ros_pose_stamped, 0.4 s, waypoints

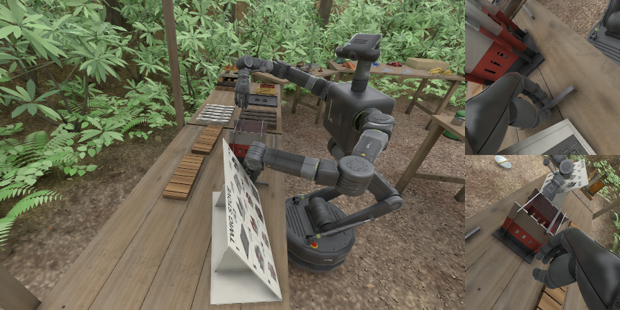R 538 -153 218, -1 0 -100, 8 100 0, 15, tips 15 32 125, 21 62 126, 5 61 125, -12 62 121, -28 64 109. L 522 251 26, 11 6 -99, 20 98 8, 3, tips 15 -39 125, 24 -58 125, 7 -57 126, -10 -40 63, -21 -39 57. Base. Camera 653 953 644, -4 -83 -56, -100 3 4
right_pose: {position: {x: 0.5383, y: -0.1528, z: 0.2181}, orientation: {x: -0.039, y: -0.999, z: 0.002, w: 0.003}}
right_gripper: {position: 0.0148}
right_thumb: {thumb_x: 0.0151, thumb_y: 0.0318, thumb_z: 0.1247}
right_index: {index_x: 0.0210, index_y: 0.0616, index_z: 0.1256}
right_middle: {middle_x: 0.0045, middle_y: 0.0615, middle_z: 0.1253}
right_ring: {ring_x: -0.0122, ring_y: 0.0621, ring_z: 0.1212}
right_little: {little_x: -0.0277, little_y: 0.0643, little_z: 0.1090}
left_pose: {position: {x: 0.5217, y: 0.2514, z: 0.0256}, orientation: {x: 0.104, y: 0.993, z: 0.033, w: 0.053}}
left_gripper: {position: 0.0030}
left_thumb: {thumb_x: 0.0151, thumb_y: -0.0395, thumb_z: 0.1247}
left_index: {index_x: 0.0237, index_y: -0.0576, index_z: 0.1254}
left_middle: {middle_x: 0.0068, middle_y: -0.0573, middle_z: 0.1259}
left_ring: {ring_x: -0.0100, ring_y: -0.0402, ring_z: 0.0631}
left_little: {little_x: -0.0209, little_y: -0.0394, little_z: 0.0570}
base: {forward: 0.0000, left: 0.0000, turn_left: 0.000}

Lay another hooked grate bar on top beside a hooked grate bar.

right_pose: {position: {x: 0.5380, y: -0.1531, z: 0.2183}, orientation: {x: -0.039, y: -0.999, z: 0.002, w: 0.003}}
right_thumb: {thumb_x: 0.0152, thumb_y: 0.0315, thumb_z: 0.1246}
right_middle: {middle_x: 0.0050, middle_y: 0.0615, middle_z: 0.1253}
right_little: {little_x: -0.0278, little_y: 0.0643, little_z: 0.1089}
left_pose: {position: {x: 0.5221, y: 0.2504, z: 0.0617}, orientation: {x: 0.103, y: 0.993, z: 0.033, w: 0.053}}
left_gripper: {position: 0.0000}
left_thumb: {thumb_x: 0.0169, thumb_y: -0.0574, thumb_z: 0.1180}
left_index: {index_x: 0.0218, index_y: -0.0486, index_z: 0.1224}
left_middle: {middle_x: 0.0056, middle_y: -0.0485, middle_z: 0.1214}
left_ring: {ring_x: -0.0099, ring_y: -0.0402, ring_z: 0.0585}
left_little: {little_x: -0.0207, little_y: -0.0394, little_z: 0.0541}
base: {forward: 0.0000, left: -0.0001, turn_left: 0.000}
